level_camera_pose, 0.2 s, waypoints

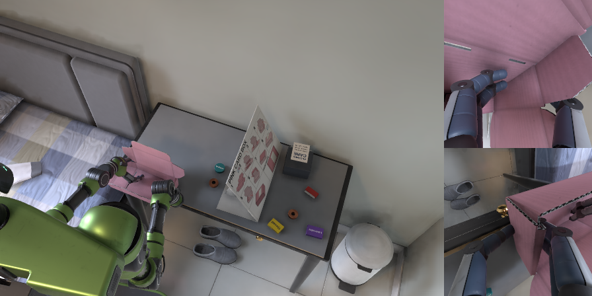R -223 1603 783, -29 86 43, -81 -46 36, 12, tips 0 -13 142, 12 16 146, -12 17 147. L -368 1598 916, 63 74 22, -11 -19 97, 40, tips 0 32 145, 12 -25 142, -12 -25 146. Base. Camera 1633, 1 84 55, 100 -1 0
R444901446471586543419454536012t500500500i500500500m500500500 L408899479563574522489481597040t500500500i500500500m500500500 B500500500

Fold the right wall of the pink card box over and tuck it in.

R445901446467583545421449535000t500517492i500483492m500476488 L407903479561575525490476597025t500494499i500497505m500501500
